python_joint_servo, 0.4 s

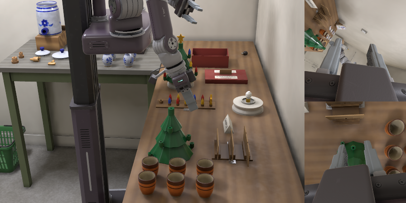R joints 60 -9 88 81 -101 -18 43, 280 -432 199, 39 -8 -92, 0 -100 9, 34. L joints 36 32 23 134 -95 -75 99, 348 134 362, 47 -85 -24, 38 -5 92, 50. Torso joints 919. Base. Camera 151 -1692 805, 0 91 -42, 100 -1 -3
right.servo_j([1.040, -0.165, 1.539, 1.420, -1.763, -0.306, 0.759])
right.gripper.move(0.034)
left.servo_j([0.633, 0.559, 0.406, 2.332, -1.661, -1.312, 1.726])
left.gripper.move(0.050)
torso.move(0.919)
base.move(0.000, 0.000, 0.000)

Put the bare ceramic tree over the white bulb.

right.servo_j([1.483, 0.164, 1.389, 1.247, -1.828, -0.637, 0.561])
left.servo_j([0.335, 0.509, 0.386, 2.296, -1.549, -1.303, 1.598])
torso.move(0.917)
